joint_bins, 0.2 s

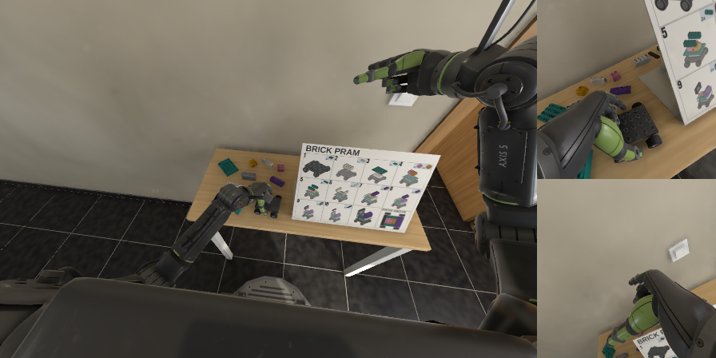R joints 55 41 -19 120 -127 81 -77, 534 -161 1247, 40 83 -40, 87 -48 -13, 72, tips 15 -12 123, 15 105 124, 6 44 74, -10 40 66, -21 39 60. L joints 8 16 -30 106 17 -62 33, 440 48 795, -4 -34 -94, -99 13 -1, 54, tips 15 0 124, 15 -94 125, 6 -44 74, -10 -40 66, -22 -40 60. Torso joints 464. Base. Camera 96 7 1424, 59 7 -81, 11 -99 0

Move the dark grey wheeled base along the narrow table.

128 128 128 128 128 128 128 191 128 128 128 128 128 128 128 128 128 128 128 128 128 128 128 128 128 128 127 128 129 128 144 128 128 128 128 128 128 128 128 128 128 128 128 128 128 128 128 128 128 128
